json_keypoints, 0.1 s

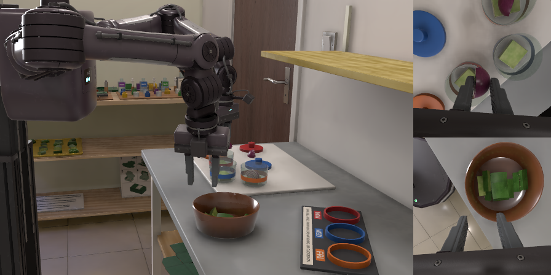R 438 -272 135, 3 18 -98, 98 -18 0, 42. L 501 149 102, 4 -4 -100, -58 -81 1, 23. Base. Camera 435 -1265 490, 1 97 -25, 100 0 2
{"right": {"points": [434.3, -294.3, 253.3, 407.5, -266.6, 135.4, 468.6, -277.8, 135.3]}, "left": {"points": [495.5, 153.7, 221.5, 488.1, 130.9, 101.9, 513.5, 166.2, 101.5]}, "base": [0.0, 0.0, 0.000]}

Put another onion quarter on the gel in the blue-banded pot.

{"right": {"points": [434.4, -294.7, 253.0, 407.5, -267.1, 135.2, 468.6, -278.3, 135.0]}, "left": {"points": [492.4, 104.3, 214.7, 484.6, 82.4, 95.1, 512.8, 112.9, 94.9]}, "base": [0.0, -0.1, 0.000]}
